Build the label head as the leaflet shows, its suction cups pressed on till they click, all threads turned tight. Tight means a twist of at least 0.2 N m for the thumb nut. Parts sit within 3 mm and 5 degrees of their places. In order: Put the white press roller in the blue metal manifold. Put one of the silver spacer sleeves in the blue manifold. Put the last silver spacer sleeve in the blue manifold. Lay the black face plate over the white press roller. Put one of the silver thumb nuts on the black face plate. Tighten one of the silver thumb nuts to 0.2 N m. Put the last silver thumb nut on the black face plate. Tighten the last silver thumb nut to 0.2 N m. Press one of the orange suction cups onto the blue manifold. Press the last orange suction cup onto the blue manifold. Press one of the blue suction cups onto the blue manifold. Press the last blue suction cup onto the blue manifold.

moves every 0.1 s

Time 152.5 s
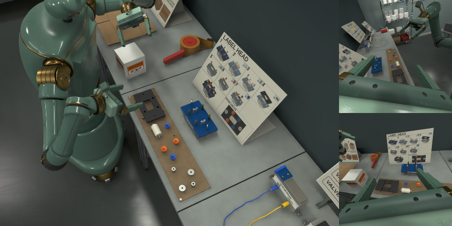C553 R468714426570541558565495424110e394752382 L468705492524534409407535489110e473728599

hold
R499497500e497496499 L499497500
R498490500e491486497 L498491500e497490502
R498482501500500499500e486475496 L497482501500500499500e494481503
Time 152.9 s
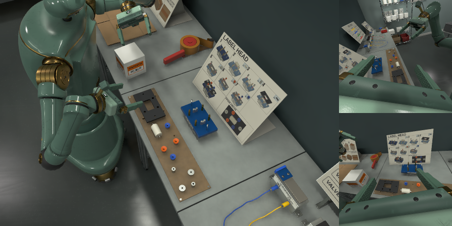C553 R468711426570540558565495424110e392750382 L467703492524534409407535489110e472726599

R497475501e485468495 L497476501e492476503
R498471501e487464495 L498471501e492473502
R499473500e489465496 L500473500e492473502
R500477500e491470498 L500477500e492477503
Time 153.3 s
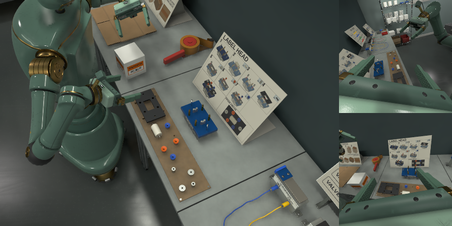C553 R467700426571540558565495424110e387735380 L467692492524534409407536489110e469715600

R500478500e492472499 L500478500e492479503
R500477500e492471499 L500477501e492478503
R500477500e492470498 L500477501e492477503
R500479500e492472498 L501479500e493478502
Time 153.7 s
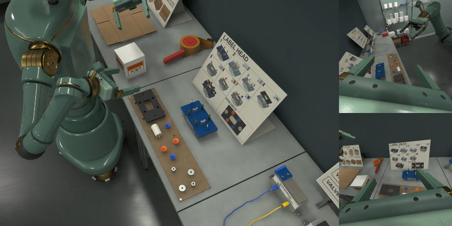C553 R467691426571540558565495424110e383723379 L467682492524534409407536489110e466705601

R501481500e492474499 L501481500e493480502
R501485500e492477500 L501485500e492483503
R501491500500500501500e493483500 L501491500500500501500e494489503
Re497493500
